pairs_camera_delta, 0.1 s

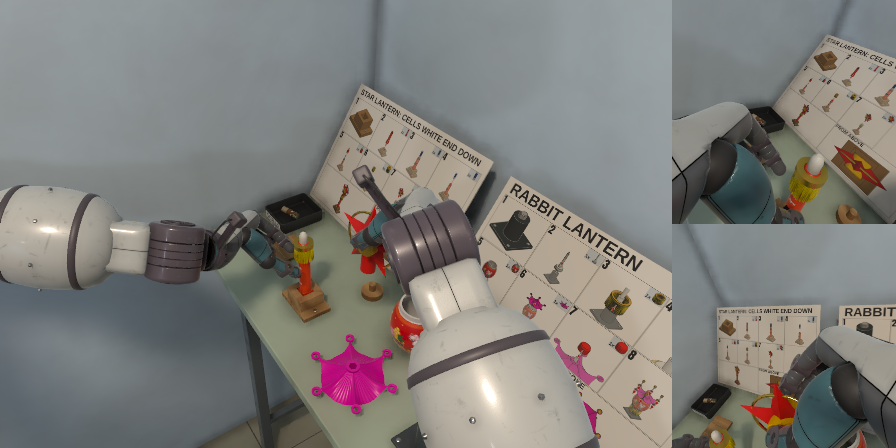R 56 12 795, -50 25 83, 71 -43 56, 28, tips 22 32 153, 30 80 155, 6 80 154. L -86 61 977, 70 47 53, 19 60 -78, 28, tips 22 -24 153, 22 -91 155, 9 -54 89. Base. Camera 770, 0 -79 -61

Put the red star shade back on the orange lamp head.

R: position x=-34 y=-22 z=+28 rotation rx=+0.2 ry=+3.3 rz=+2.3 grip=-15 thumb thumb_x=+3 thumb_y=+24 thumb_z=-7 index index_x=+0 index_y=-15 index_z=-5 middle middle_x=+0 middle_y=-7 middle_z=-2 | L: position x=+7 y=+27 z=+20 rotation rx=+0.9 ry=-2.1 rz=-5.2 grip=-1 thumb thumb_x=-1 thumb_y=+0 thumb_z=+0 index index_x=+0 index_y=+0 index_z=+0 middle middle_x=-1 middle_y=+0 middle_z=+3 | base forward=+0 left=+0 turn_left=+0.0
